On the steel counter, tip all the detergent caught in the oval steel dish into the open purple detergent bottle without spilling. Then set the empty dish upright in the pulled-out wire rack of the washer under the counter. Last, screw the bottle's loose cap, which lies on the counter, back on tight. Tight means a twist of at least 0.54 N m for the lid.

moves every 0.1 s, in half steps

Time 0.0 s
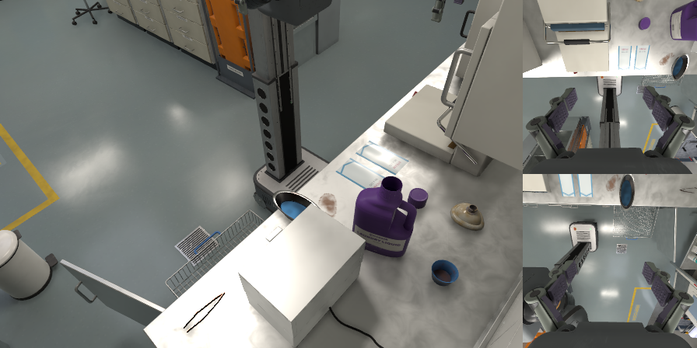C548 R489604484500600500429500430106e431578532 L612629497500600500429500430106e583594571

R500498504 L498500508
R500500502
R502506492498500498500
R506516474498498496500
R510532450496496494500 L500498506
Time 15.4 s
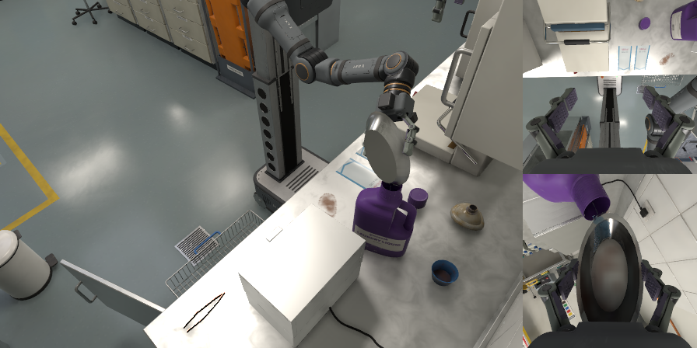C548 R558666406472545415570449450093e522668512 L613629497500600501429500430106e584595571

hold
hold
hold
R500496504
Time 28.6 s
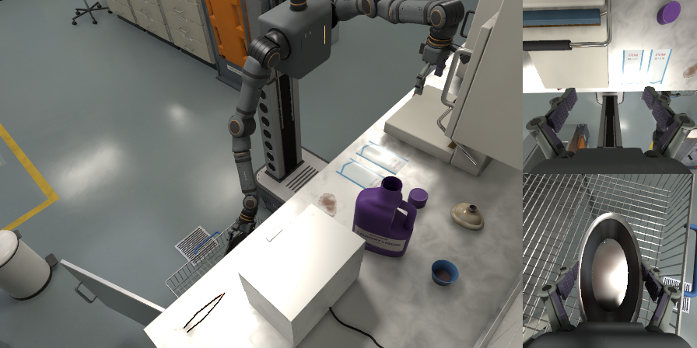C548 R436857457466575443414500551093e453747537 L612689498500600501429500430106e583650571

R500556502e504560498 L498558508e502564498
R500556502e502560498 L498558508e502564498
R502552502e496558502 L498554508e500562498
R500544502e486554506 L498546506e502564498
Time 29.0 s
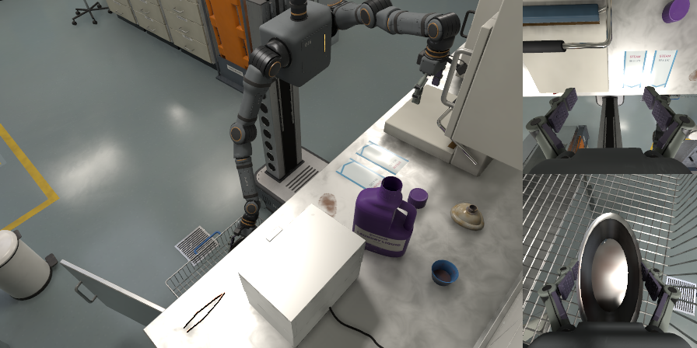C548 R436866457466575443414500551093e453757537 L612698498500600501429500430106e583660571

R500534502e486544506 L498536506e502554498
R500522502e492530504 L500526506e502540498
Re498518500 Le502524498
hold
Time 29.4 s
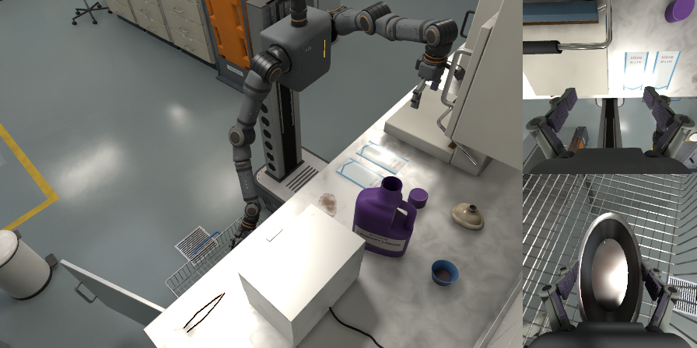C548 R436870457466575443414500551093e451762538 L612702498500600500429500430106e584666571

hold
hold
L498500506
hold
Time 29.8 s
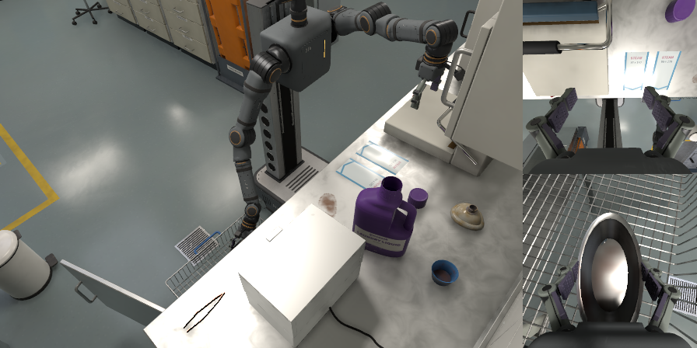C548 R436870457466575443414500551093e451762538 L612702498500600501429500430106e584666571

hold
hold
R500500502
R500504502
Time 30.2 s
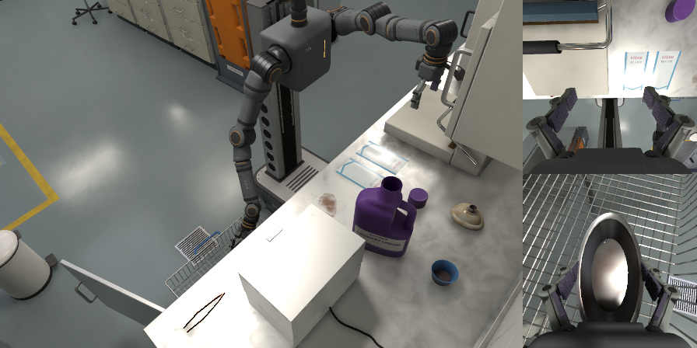C548 R436870457466575443414500551093e451762538 L612702498500600501429500430106e584666571

R500506502
R502508502
R500508502
R502508502
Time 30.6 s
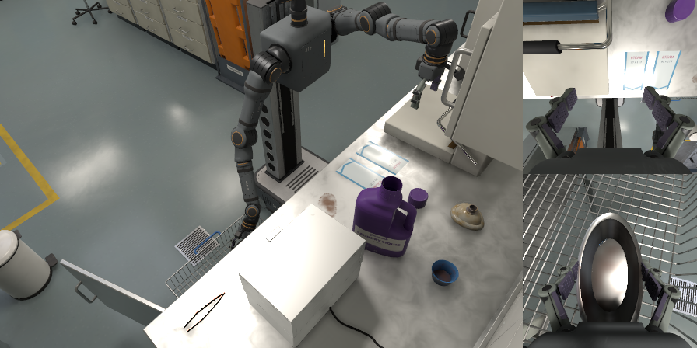C548 R436871457466575443414500551093e453763537 L612702498500600501429500430106e584666571

R500496502
hold
hold
hold
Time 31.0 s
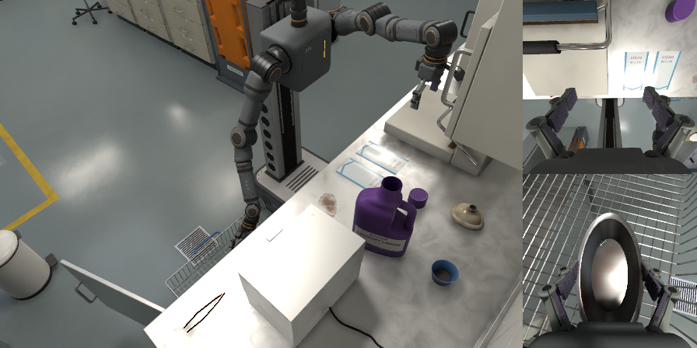C548 R436871457466575443414500551093e453763537 L612702498500600501429500430106e583666571

hold
hold
R502498500500500500513
hold
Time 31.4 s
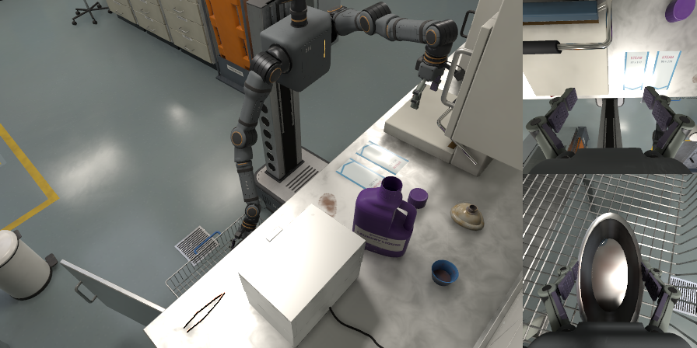C548 R436871457466575443414500551095e453763537 L612702498500600501429500430106e584666571

hold
hold
hold
hold
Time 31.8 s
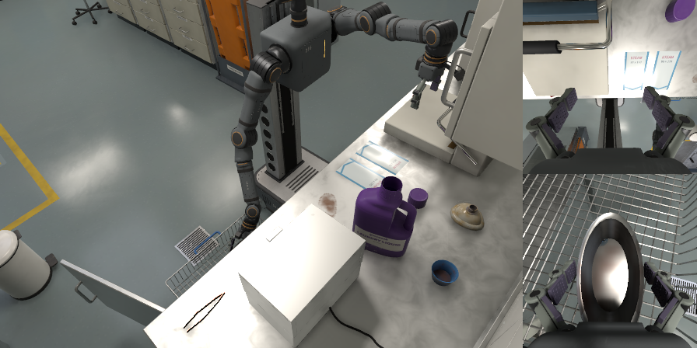C548 R436871456466575443414500551106e453763537 L612702498500600501429500430106e584666571

R500496502
hold
hold
hold
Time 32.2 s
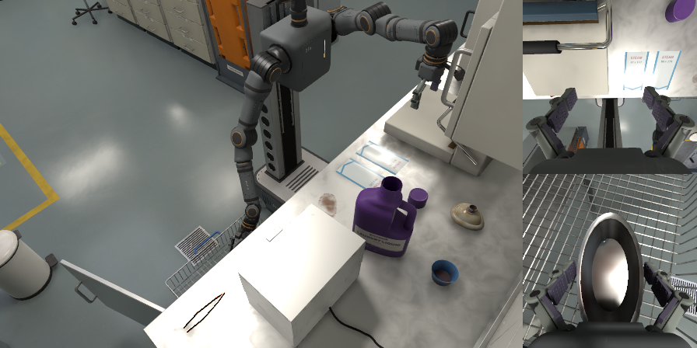C548 R436871457466575443414500551106e453763537 L612702498500600501429500430106e584666571

R500494502 L498496506
R500486502e504490498 L500486506e502492498
R500470502e504474498 L500472506e502476498
R500450502e500456500 L500452506e504466496
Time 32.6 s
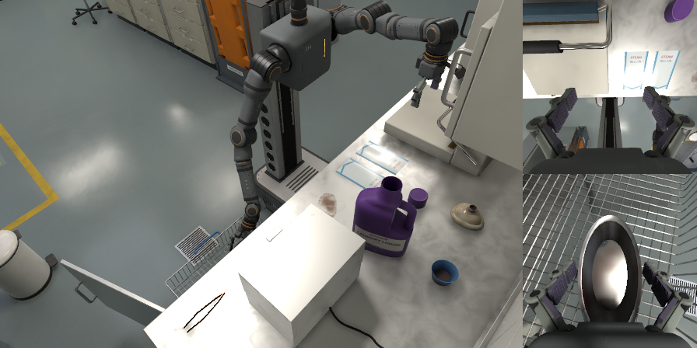C548 R436869457466575443414500551106e453761537 L612699498500600501429500430106e584665571

R500434502e490444504 L498436506e508472492
R500430502e490440504 L498432506e508470490
R498432502e492440504 L498434506e506464492
R500436500e500442500 L498440504e502454496
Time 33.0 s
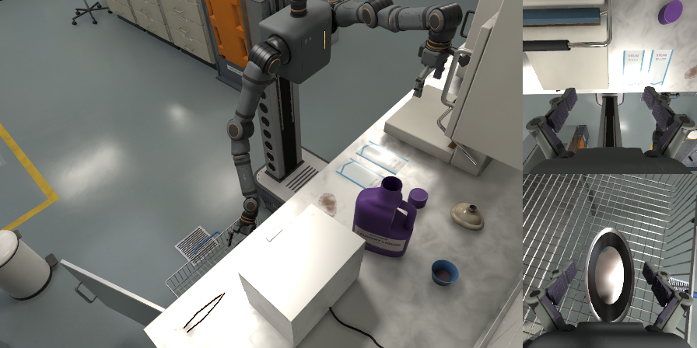C548 R436859457466575443414500551106e451752538 L612689498500600500429500430106e585659570

R500438502e502442498 L500442506e502448498
R500438502e504442498 L500440506e500444498
R500436502e502440498 L500438506e500444498
R500440502e510442496 L498442506e498432502
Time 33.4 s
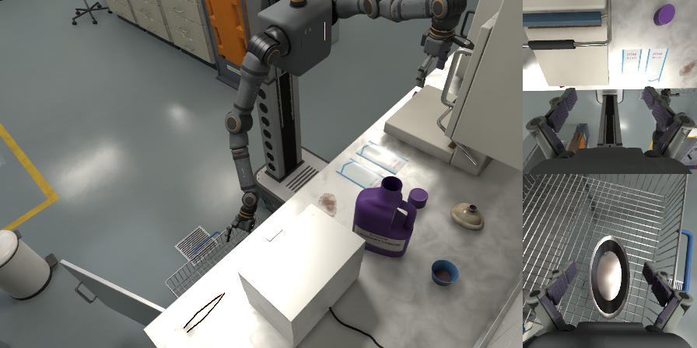C548 R436849457466575443414500551106e451743538 L612680498500600500429500430106e585651570

R500452502e522450490 L498454506e492420508
hold
hold
hold
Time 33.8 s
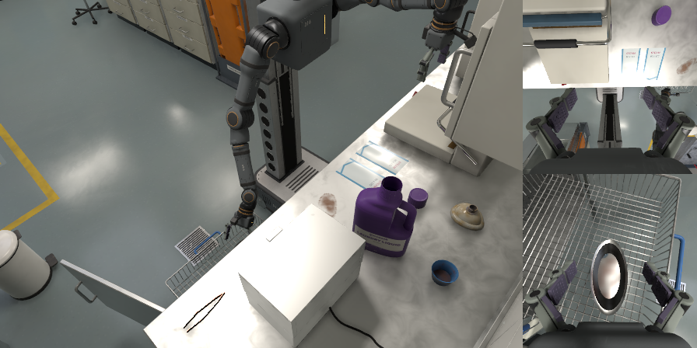C548 R436845457466575443414500551106e453737537 L612676498500600501429500430106e584641571

hold
hold
hold
R506492508498496500500
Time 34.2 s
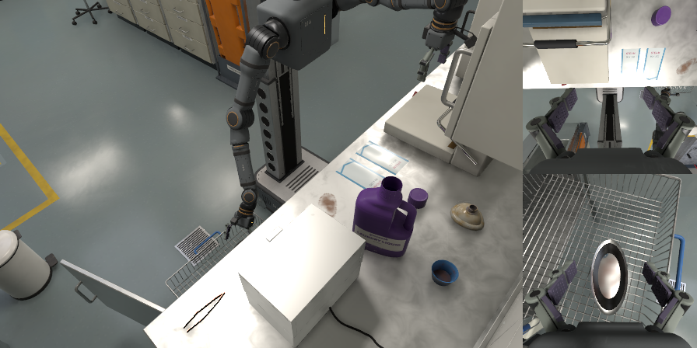C548 R436845457466575443414500551106e453737537 L612676498500600501429500430106e584640571

R514488516498492500500
R532482534498482500500
R548474554500474500500
R571462573500462500500
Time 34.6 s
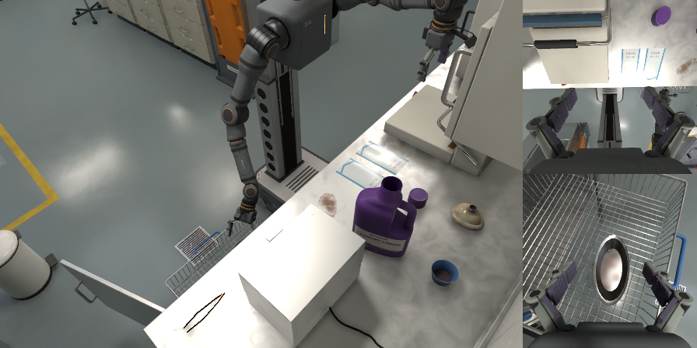C548 R441843462472575440409500542106e448736543 L612676498500600501429500430106e583640571

R587452587498454500500
R601442595498448498500
R609432595498446498500
R613420591498446498500
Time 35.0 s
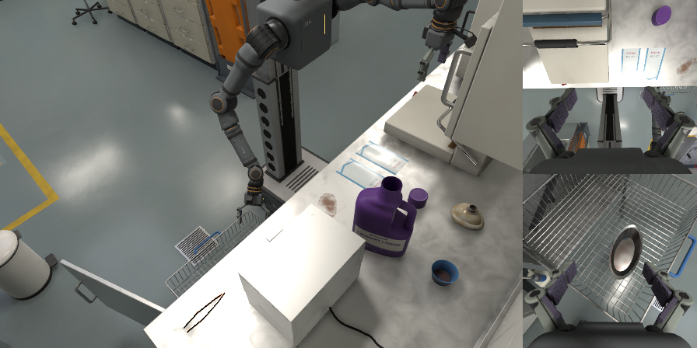C548 R454836474486574435402500520106e437730556 L612676498500600501429500430106e584640571

R615412583498446498500
R617404575498448498500
R617398565498450498500
R616390555498452498500
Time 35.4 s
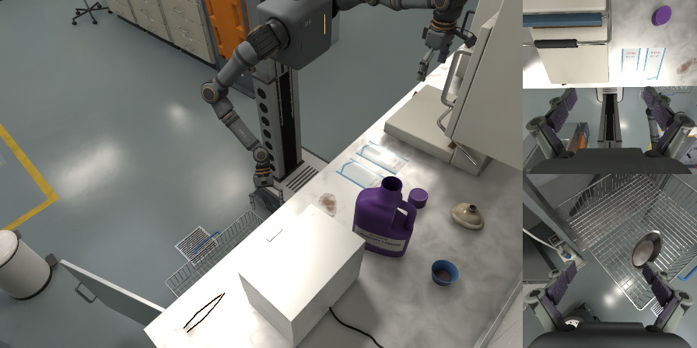C548 R472822486505574433400500493106e428722565 L612676498500600501429500430106e584640571

R614386547498454500500
R614382537498456500500
R614380531498458498490
R614376521498460498500
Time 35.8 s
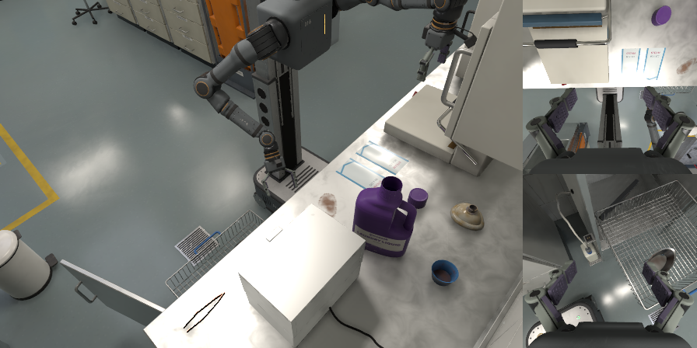C548 R489804492520574435405500470106e422715565 L612676498500600501429500430106e583640571

R612374515498462498481
R612374507498462498500
R612374501498464500484
R612376493498466500500
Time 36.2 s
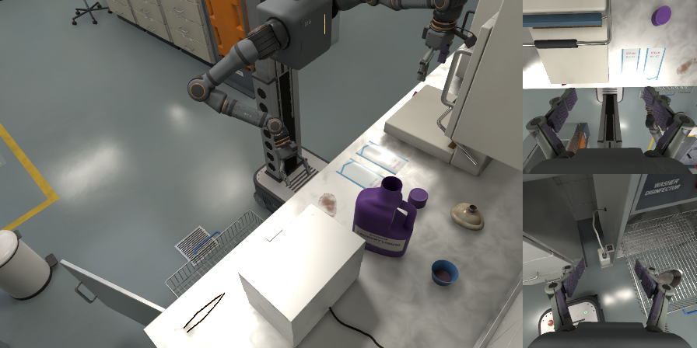C548 R509783493534573441413500450085e419710554 L612676498500600501429500430106e583640571

R612376489498468500500
R612378483500468500500
R612378477500470498500
R610382469498472500500
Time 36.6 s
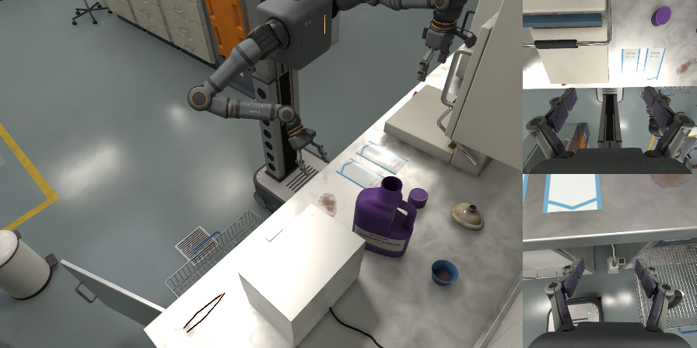C548 R526764490544573447423500436085e422707535 L612676498500600501429500430106e583640571

R608386463498474500500
R610390457498474498500
R614394451498474498500
R616402445498474498500
